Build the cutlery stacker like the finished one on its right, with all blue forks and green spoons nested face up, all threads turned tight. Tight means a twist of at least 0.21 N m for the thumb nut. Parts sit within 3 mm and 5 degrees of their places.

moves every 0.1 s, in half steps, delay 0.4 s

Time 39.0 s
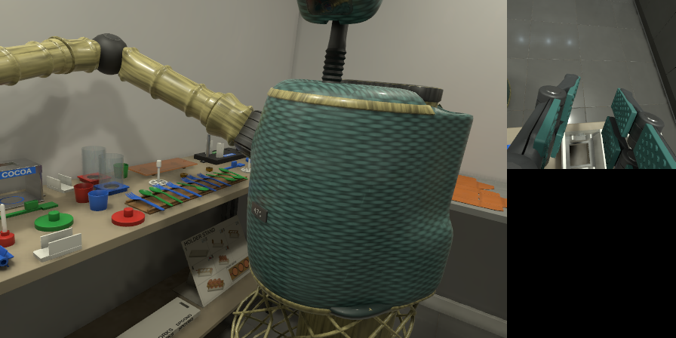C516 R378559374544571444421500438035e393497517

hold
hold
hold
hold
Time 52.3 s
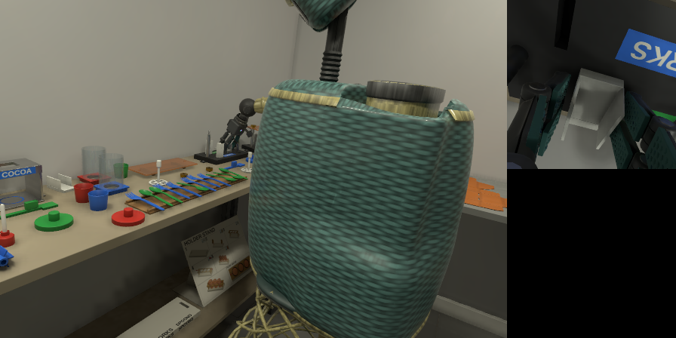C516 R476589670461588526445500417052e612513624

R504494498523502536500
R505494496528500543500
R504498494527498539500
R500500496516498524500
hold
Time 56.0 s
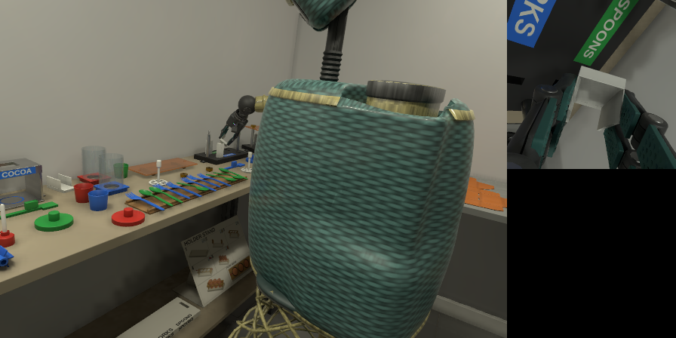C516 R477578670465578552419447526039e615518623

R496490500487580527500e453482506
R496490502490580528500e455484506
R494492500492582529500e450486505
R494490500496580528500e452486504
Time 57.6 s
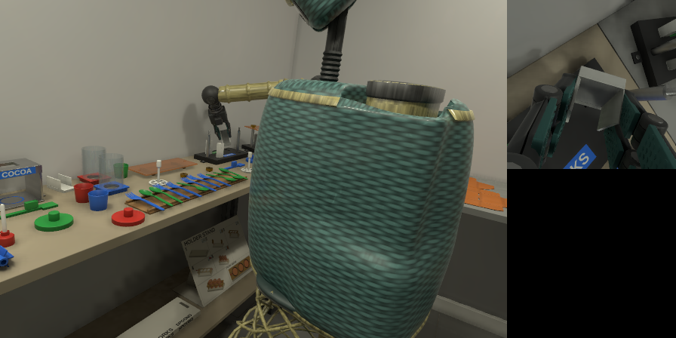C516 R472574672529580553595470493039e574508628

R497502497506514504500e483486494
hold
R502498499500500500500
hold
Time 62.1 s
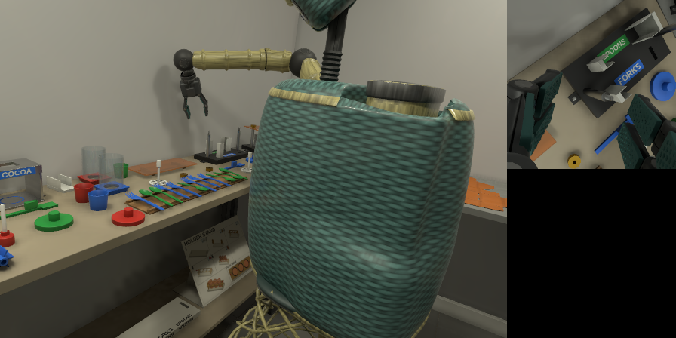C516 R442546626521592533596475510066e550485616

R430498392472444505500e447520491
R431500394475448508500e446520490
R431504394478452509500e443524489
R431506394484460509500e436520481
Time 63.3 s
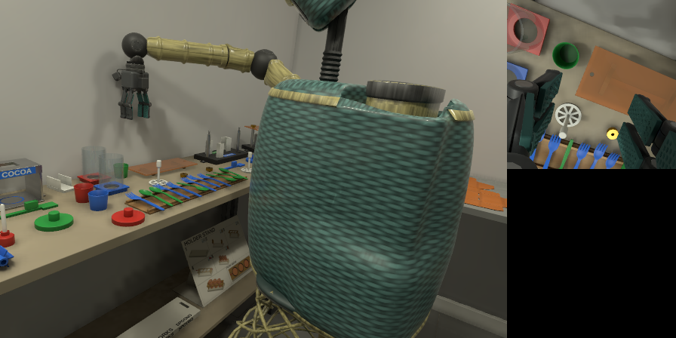C516 R396545557500600501549499587066e510491602

R435538399e424520431
R437548403e426526429
R441558408e431532431
R446570416e438540437
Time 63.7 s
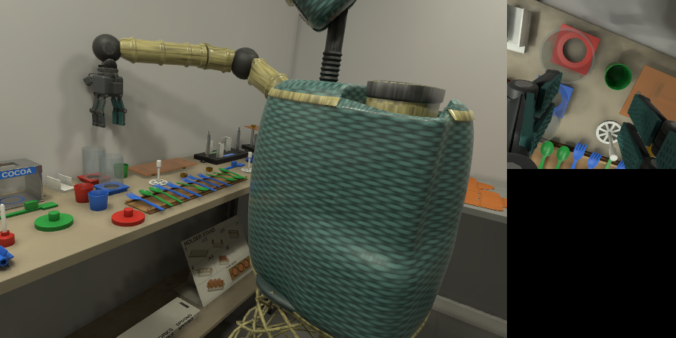C516 R382551534501600500549500587066e492492588

R453582428e445546445
R466582449e461546462
R480572472e477538481
R492548490e490524496
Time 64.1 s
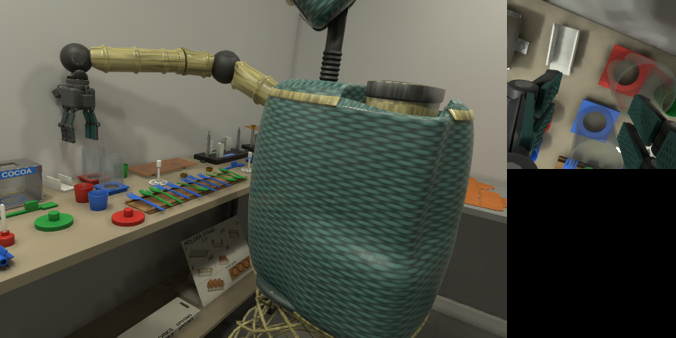C516 R369562513501600500549499587066e475497572

R499522498
hold
hold
hold
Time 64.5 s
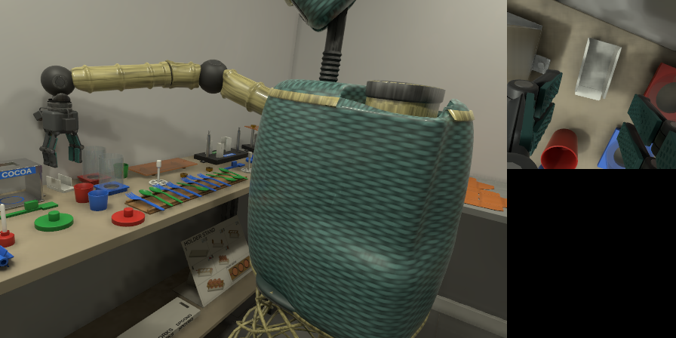C516 R362578504501600500549499587066e466506563

hold
hold
R499500503
hold
hold
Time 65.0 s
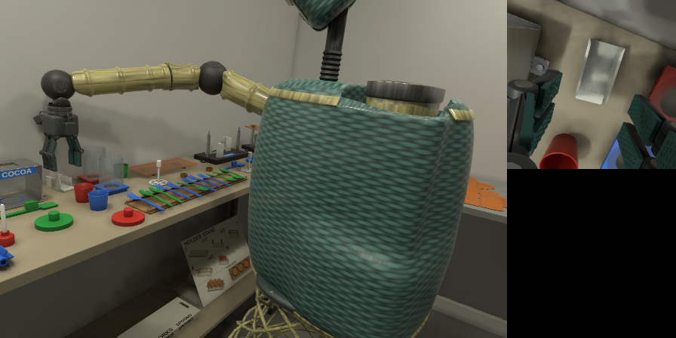C516 R362580504500600500549500587066e465508563

hold
R491522504500498500490
R482544509500496500500
R484556509e488538498
R491554506500498500500
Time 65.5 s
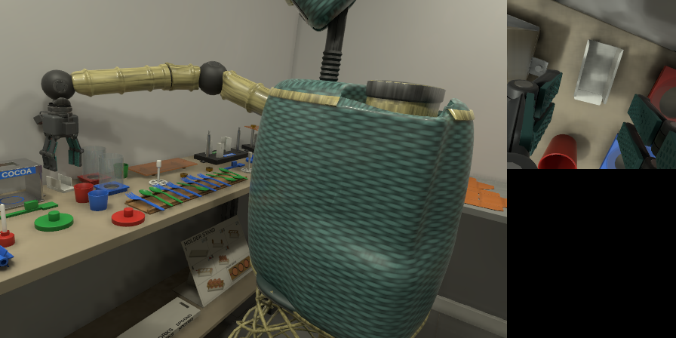C516 R362580504500600500549500587066e465508563

R496548502
R498542501
R500526500
hold
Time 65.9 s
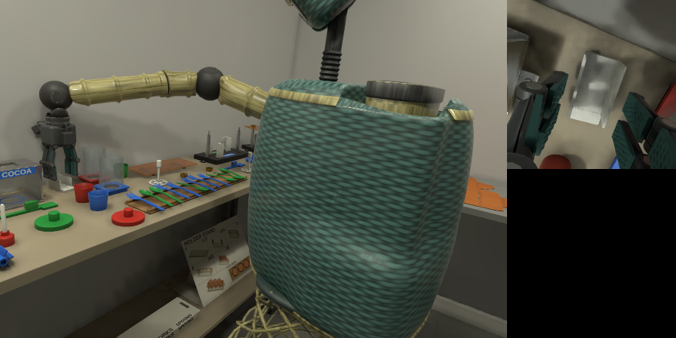C516 R359589506500600500547500588056e463513562

hold
hold
R499500498500500500460
R500500500500500500460
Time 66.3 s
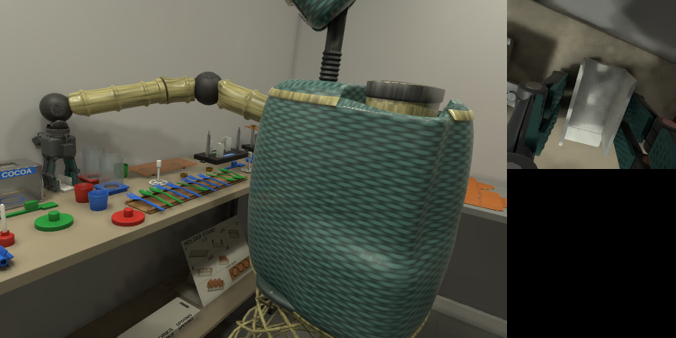C516 R359597506500600500547500588056e462517562

R500500500500500500460
R500500500500500500490
R500500500500500500490
R500500500500500500490
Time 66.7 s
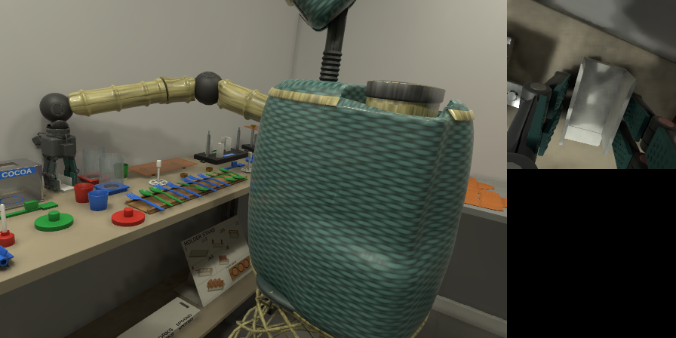C516 R359596506500600500547500588042e462517562

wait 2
R502494499
R502468499e506488504
R504434498e510472504
R514400497e517448504
R525380492e524434505
R535376490e529430508
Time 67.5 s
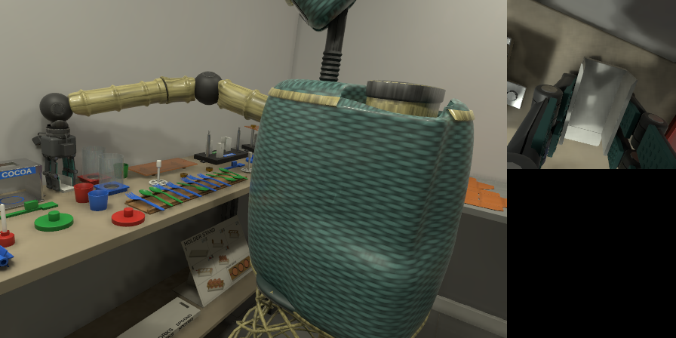C516 R359596506500600500547500588039e462517562

R544380486e532432511
R560390482e540432518
R575408478e545438525
R576442480e541456526
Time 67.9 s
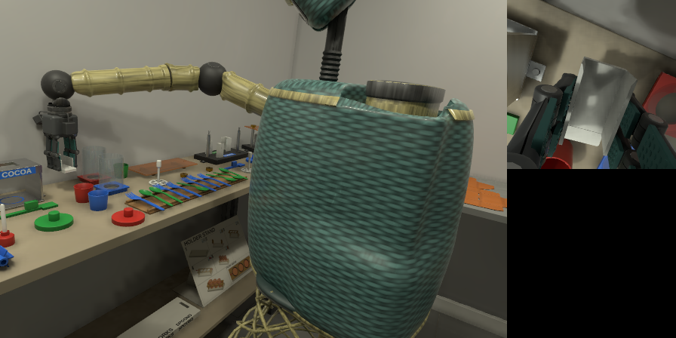C516 R362577505500600500547500588039e466506563

R564478482e531474524
R537498489e517490515
hold
R501502497
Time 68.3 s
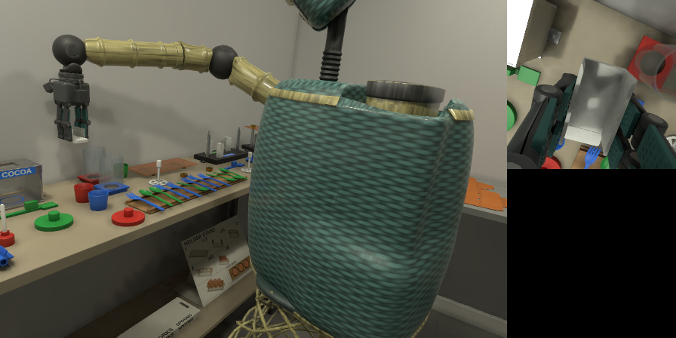C516 R374553501499600500547500588039e474492567

hold
hold
hold
B500500495
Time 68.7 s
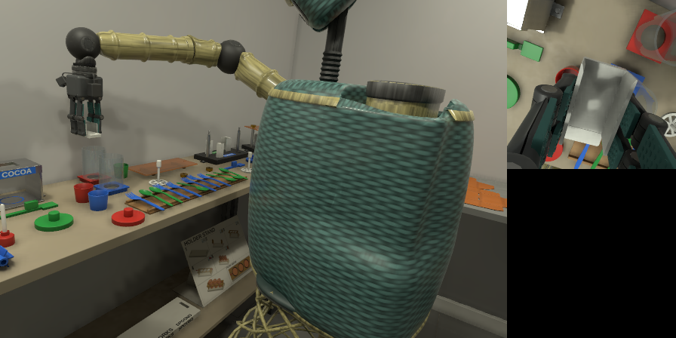C516 R383550499500600500547500588039e479488571

B500500481
R502500504 B500500463
B500500449
R504498505 B500500444
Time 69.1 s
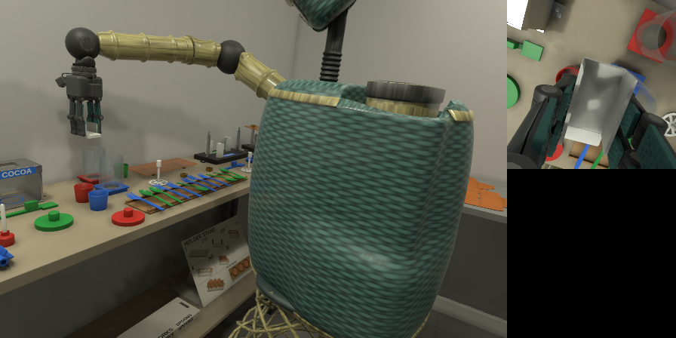C516 R383550499500600500547500588039e479488571

B500500449
B500500461
R498500496 B500500479
R497500497
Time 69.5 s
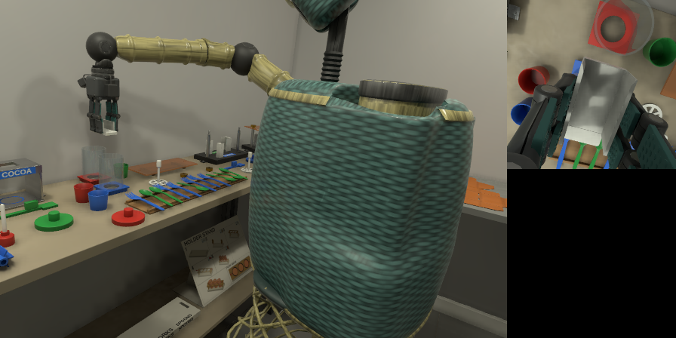C516 R390550520500600500557500582039e491488578

R496500495
hold
hold
hold
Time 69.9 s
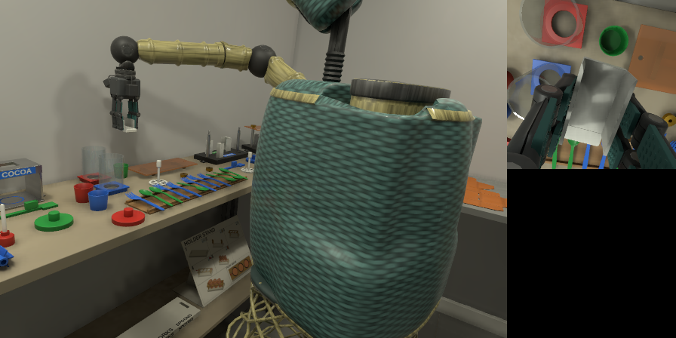C516 R398550535500600499565500576039e507488584

hold
R501468502
R506434509500502500500e512472493
R516404519500518500500e526458496
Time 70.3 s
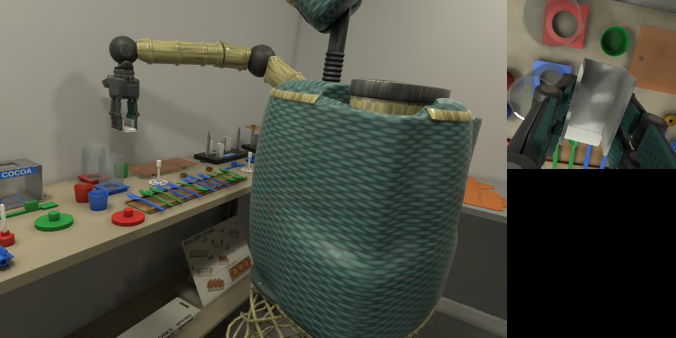C516 R398550534500600500565500576039e507488584

R525394535500534500500e540448497
R535394555500548500500e555442501
R548404569502556499500e564446508
R557420581502560499500e571452516
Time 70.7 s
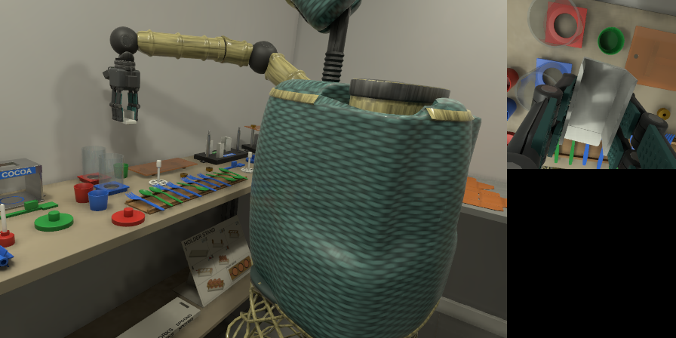C516 R399541535500600500566500575039e508485583

R560434590500562500500e578460522
R565448595499566498500e581466523
R569462599499566498500e581472523
R569474601502566499500e583478524
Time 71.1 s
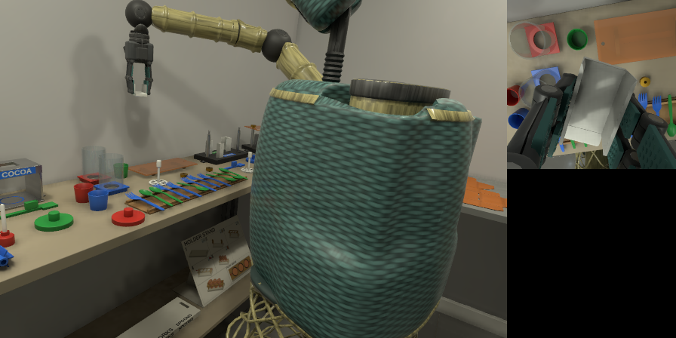C516 R407519548500600500589500546039e519473584

R572482602502566499500e582482525
R572492602502566499500e579488524
R570502603500564500500e576494523
R570512603500560500500e574500522
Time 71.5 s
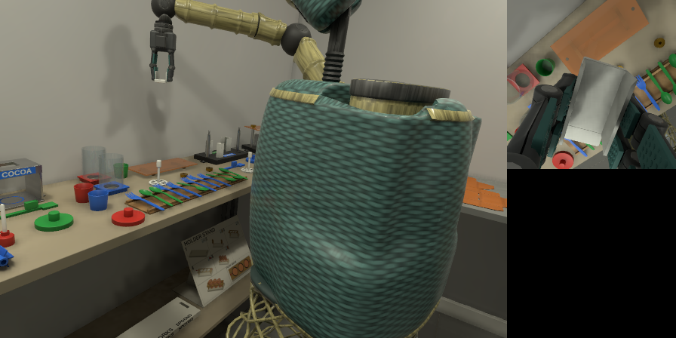C516 R422509569500600499600500497039e537466589

R572518602501556497500e572504523
R569528601501546497500e566512525
R567534600502536499500e564518526
R565544596500520500500e561528529
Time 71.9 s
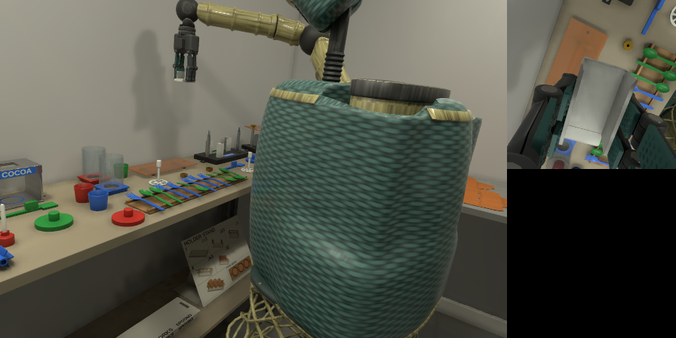C516 R438508592499600500587500450039e555463595

R566552592e560536532
R562564589e555542534
R558570584502500499500e550542532
R554580579e546544529
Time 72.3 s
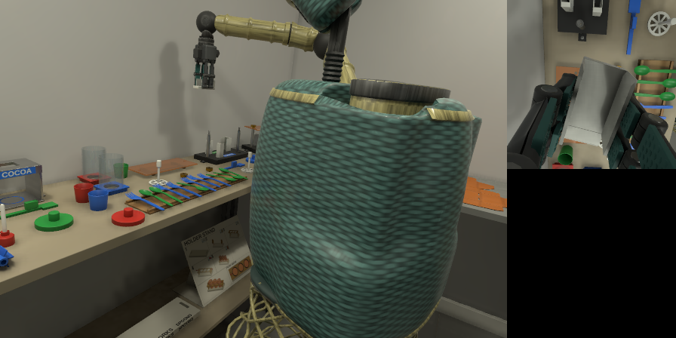C516 R453515614500600500567500425039e570466600

R551586572e541546526
R545596564e537548526
R538602556e530550527
R532610547e525550524
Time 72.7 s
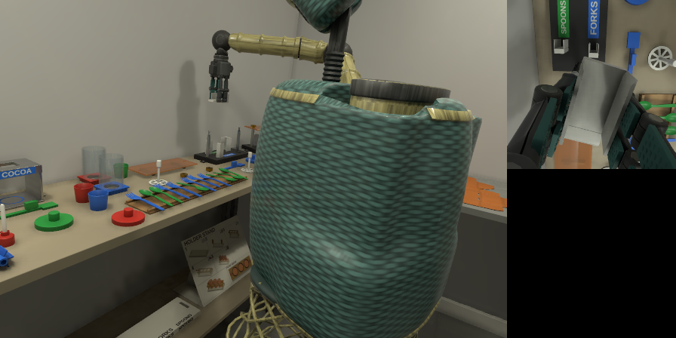C516 R467529634500600500566500425039e583475607

R526614537e518550523
R520618527e513550521
R514614518e505544517
R508596510e502538514
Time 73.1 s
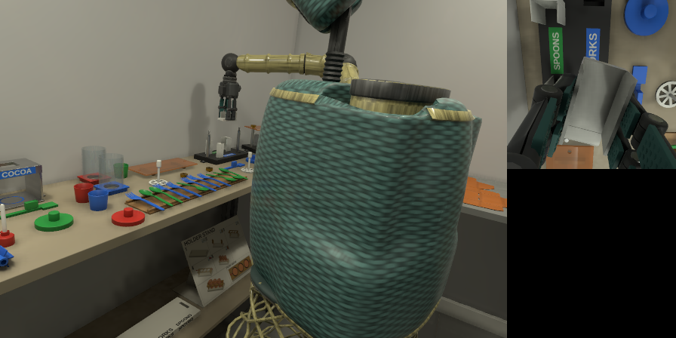C516 R476551647500600500566500425039e591485613

R503568503
R502534499
R499508498
hold
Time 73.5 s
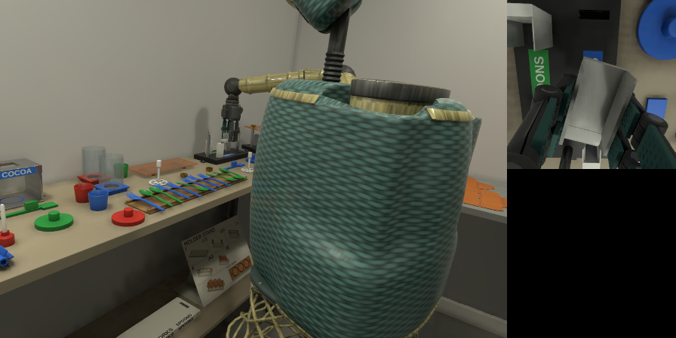C516 R480577653500600500566500425039e593496618

hold
hold
hold
R498498496
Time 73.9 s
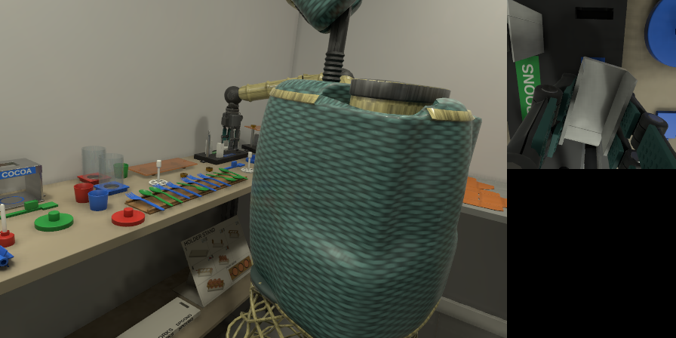C516 R481583653500600500566500425039e593500619

hold
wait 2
R502514499
R502530499
R500534500500498500500
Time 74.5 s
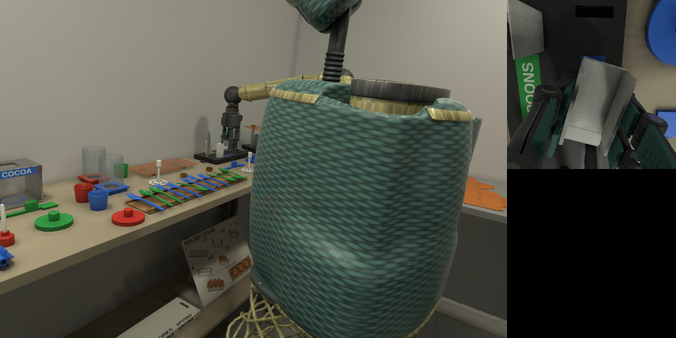C516 R481583653500600500566500425039e593499619

R500528500e500518506
R499514498e502512504
R500504500500500500513
hold
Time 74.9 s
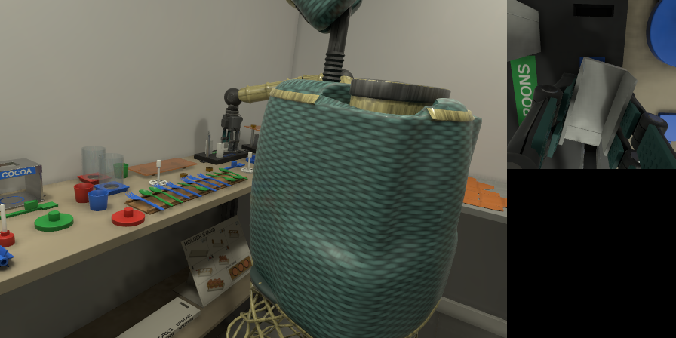C516 R481587653500600500566500425039e592500620

hold
hold
hold
hold
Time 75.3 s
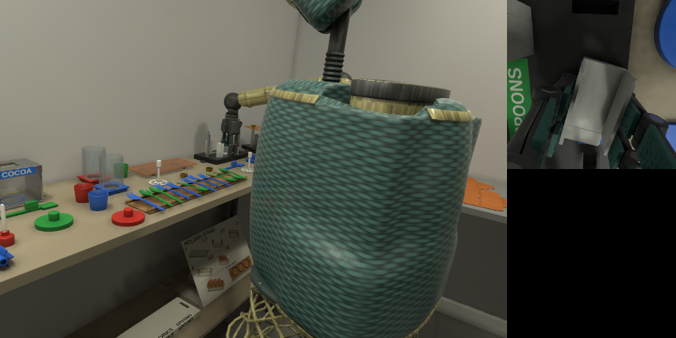C516 R481591653500600500566500425045e592503620

R499498498497500503500
R503496501485500517500
R509492505472502531500
R513490510462502544500e584572511
R513490510457500548500e584584509
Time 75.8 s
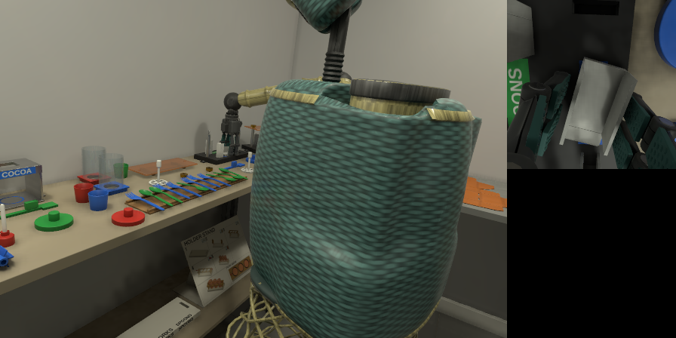C516 R481591653500600500567500425052e592503620

R511492511456500550500e574588507
R511492511456500550500e562584503
R513496510461502546500e548578502
R511498511468502537500
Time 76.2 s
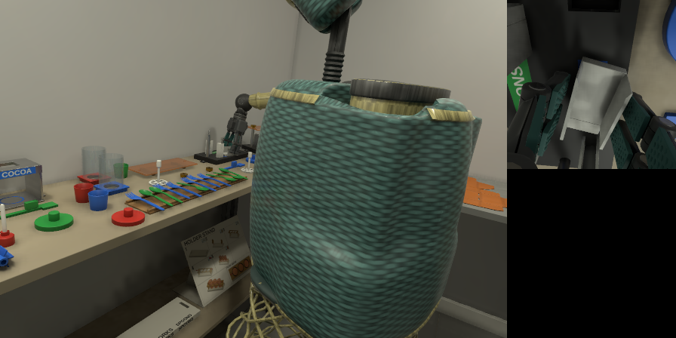C516 R482589655476595478566500425052e603511622

R507498508479500524500
hold
R498496496
hold
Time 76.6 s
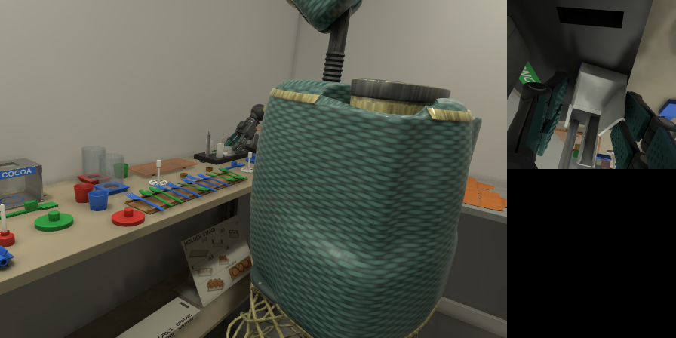C516 R485588657447571453566500425052e616528623

hold
hold
R497498499500500500460
R497498499500500500460
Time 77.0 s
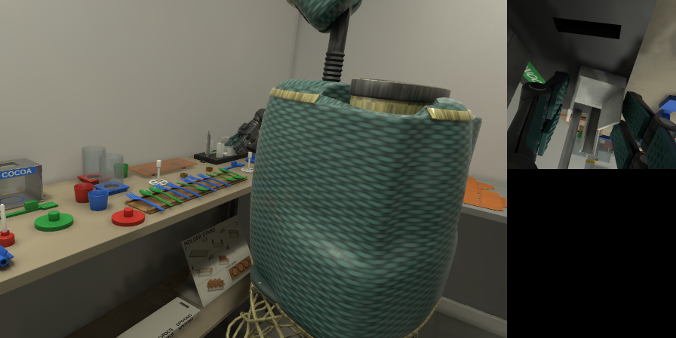C516 R486588657443564449566500425052e619533622

R499500498500500500460
R499500498500500500461
hold
R499500498
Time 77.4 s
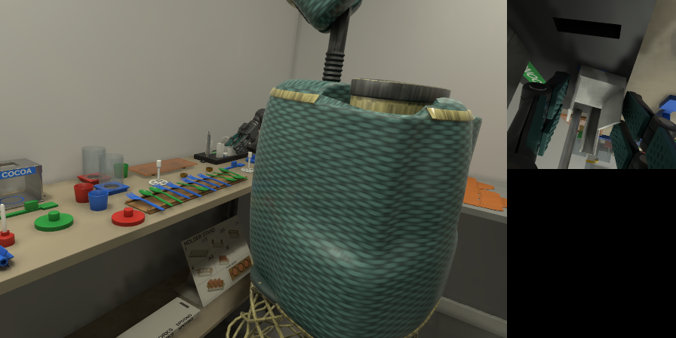C516 R486588657443564449566500425046e619533622

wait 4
R500488500507500497500
R500464500520500490500
R500450500537500479500
R500454500553498465500e489416489
R501464502564498456500e476408488
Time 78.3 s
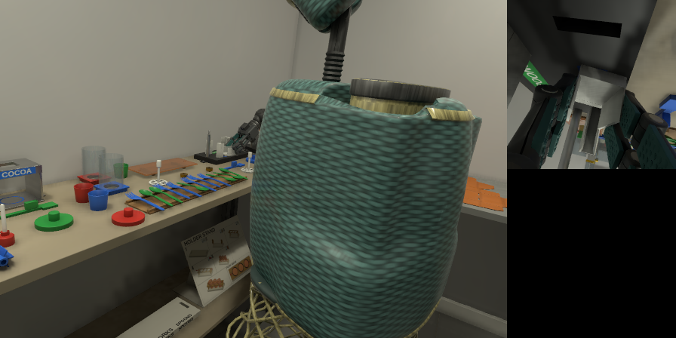C516 R486588657443564449566500425039e619533622

R502468506571496452500e460400486
R505468507571496447500e444396484
R506470509570496443500e425396481
R506480510567494442500e409402479
